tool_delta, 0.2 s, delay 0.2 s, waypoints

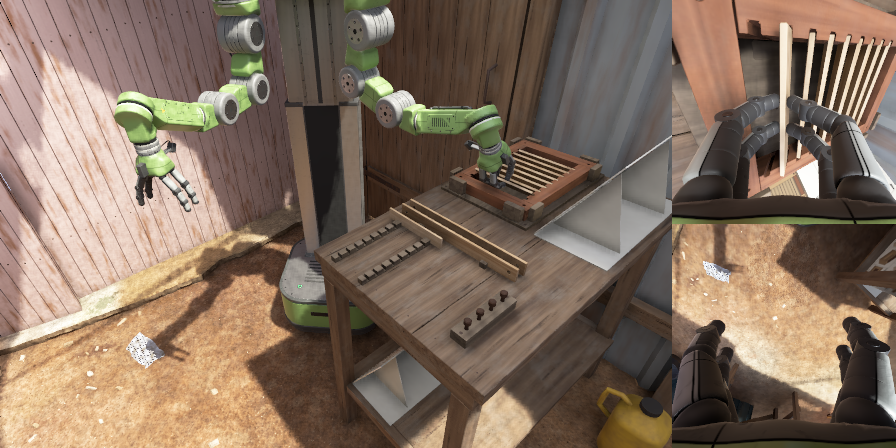R -502 582 948, 0 100 0, 96 0 -29, 126, tips 18 -74 147, 18 74 147, -18 74 147, -18 -74 147. L 448 662 1090, 39 87 31, 70 -50 51, 5, tips 18 9 144, 18 -11 147, -18 -11 147, -18 10 145. Base. Camera 722, -4 59 81, 100 7 0

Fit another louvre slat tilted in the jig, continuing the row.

R500500500 L499502499500500500504t500502500i500498499m500498499r500502500 B500500500
